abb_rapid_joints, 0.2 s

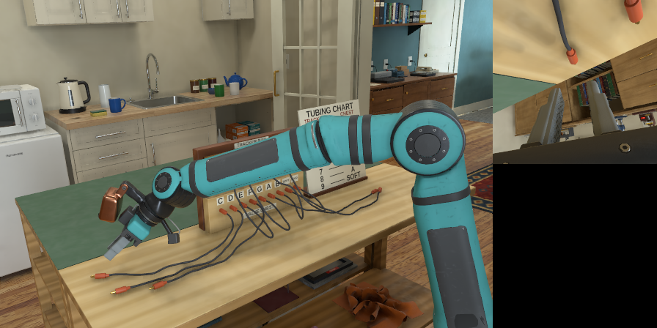R joints 28 9 101 37 30 -50, 817 -327 72, 74 -5 -68, 6 100 0, 27. Base. Camera 610 638 568, -13 -95 -30, -99 14 -4
MoveAbsJ [28.1,8.9,101.0,37.0,30.4,-50.0], vmax, fine, tool0;
g_MoveTo 26.6;
Set_base [0.0,0.0,0.0];

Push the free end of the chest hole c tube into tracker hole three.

MoveAbsJ [28.2,9.6,101.3,40.2,30.4,-54.1], vmax, fine, tool0;
Set_base [0.1,0.0,0.0];
